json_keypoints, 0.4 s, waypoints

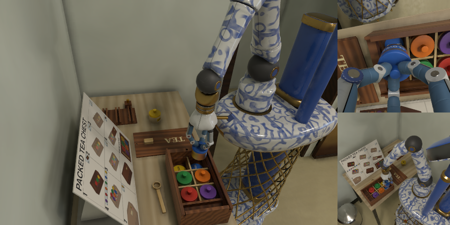R 353 101 146, -3 1 -100, 78 63 -1, 10, tips 0 -12 146, 13 8 146, -10 6 145. Base. Camera 731 631 759, -34 -72 -60, -92 39 5
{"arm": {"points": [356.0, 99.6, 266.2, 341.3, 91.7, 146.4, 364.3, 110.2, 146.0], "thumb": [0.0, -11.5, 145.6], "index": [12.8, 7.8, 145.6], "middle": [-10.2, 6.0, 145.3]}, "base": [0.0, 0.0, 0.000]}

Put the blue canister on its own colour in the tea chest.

{"arm": {"points": [355.0, 98.9, 217.5, 344.0, 94.0, 97.7, 359.5, 106.6, 97.4], "thumb": [0.0, 2.7, 137.2], "index": [-7.2, -4.2, 132.7], "middle": [8.1, -4.1, 132.9]}}
